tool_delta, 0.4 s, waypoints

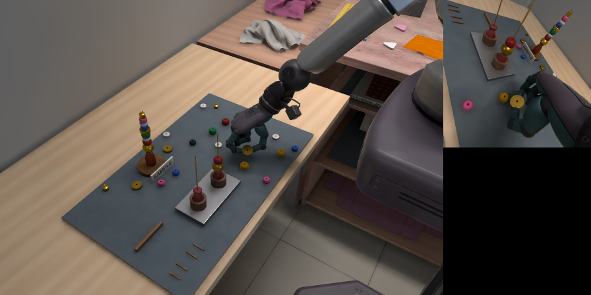R 61 711 738, 1 99 -10, -99 0 -13, 12, tips 17 28 106, 17 65 108, 6 45 63, -10 42 56, -22 42 51. Base. Camera 1512, 0 68 73, 100 1 0

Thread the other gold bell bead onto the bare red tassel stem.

R540502494499463480488t500505498i501492497m500500500r500500500l501499501 B500501500
